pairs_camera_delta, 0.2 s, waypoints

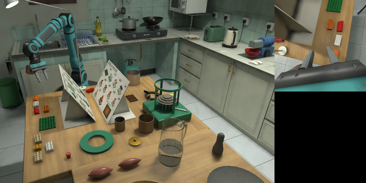R -677 -86 1554, 35 93 11, -69 33 -64, 43. Base. Camera 811, 1 -88 -47

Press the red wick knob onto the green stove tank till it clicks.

position x=+0 y=-1 z=+0 | base forward=+3 left=-67 turn_left=+3.8
